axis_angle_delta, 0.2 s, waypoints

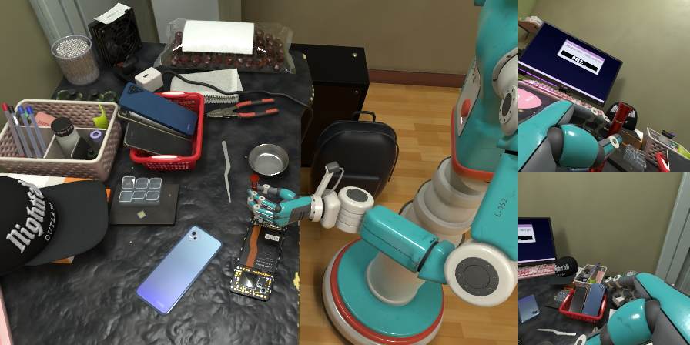R 422 -95 344, -5 79 -61, 99 10 5, 63, tips 10 -8 81, 14 69 82, 3 70 83, -8 70 80, -19 69 68. L 391 236 106, 95 -30 -1, -29 -92 -26, 6, tips 12 -25 81, 13 -42 84, 2 -40 83, -9 -39 81, -14 -26 40. Camera 300 585 632, 15 -59 -80, -96 -27 2

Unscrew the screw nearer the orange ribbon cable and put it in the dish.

right position: 0.0 0.0 0.0
left position: 0.0 0.2 -0.1; rotation: 0.00 -0.01 -1.00 20.0; gripper: 0.0; thumb: -0.1 -1.4 -0.6; index: 0.0 1.1 -0.3; middle: 0.0 0.5 -0.2; ring: 0.0 0.1 0.0; little: 0.1 0.0 0.0
